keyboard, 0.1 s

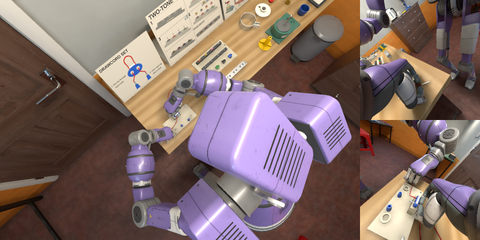R -24 996 236, 9 99 -10, -73 0 -68, 0, tips 17 37 106, 19 54 107, 6 43 70, -10 40 63. L -71 1035 106, 0 100 0, -94 0 -34, 6, tips 17 -32 106, 18 -62 108, 6 -43 74, -10 -40 66. Base. Camera 1038, 0 98 19, 100 0 0

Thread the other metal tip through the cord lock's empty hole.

R> z5 ring 0 0 1
